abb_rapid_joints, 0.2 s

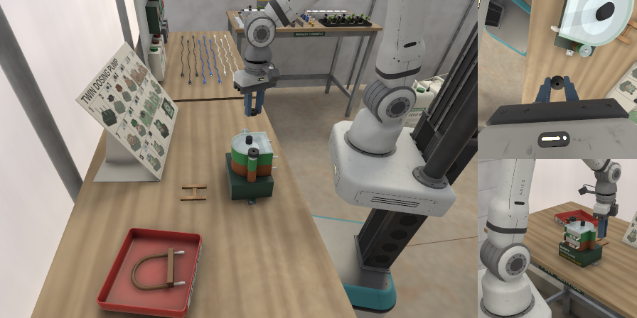R joints -14 7 122 -1 50 -115, 448 92 167, 0 -1 -100, 78 63 0, 25. Torso joints 484. Base. Camera 388 801 575, 10 -76 -64, -99 -16 3
MoveAbsJ [-13.7,7.3,122.2,-0.7,50.3,-115.0], vmax, fine, tool0;
g_MoveTo 25.0;
Set_torso [484.4];
Set_base [0.0,0.0,0.0];

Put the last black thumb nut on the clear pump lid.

MoveAbsJ [-16.9,7.0,118.9,-0.5,54.1,-139.4], vmax, fine, tool0;
g_MoveTo 15.1;
Set_base [0.1,0.0,0.0];
